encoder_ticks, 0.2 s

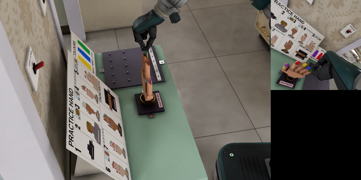R joints 121 30 -102 104 79 -75 73, 563 -3 243, 4 -1 -100, 100 5 4, 0, tips 15 38 124, 17 49 125, 7 45 63, -10 43 56, -22 42 51. Torso joints 594. Base. Camera 527 902 905, 6 -72 -69, -100 -3 -6
3419,2384,890,3227,2941,1193,2883,0,15,38,124,17,49,125,7,45,63,-10,43,56,-22,42,51,594,0,0,2048

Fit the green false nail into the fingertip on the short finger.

3416,2383,889,3224,2937,1195,2883,0,18,52,120,18,44,123,7,44,63,-10,42,56,-22,41,51,594,0,0,2048
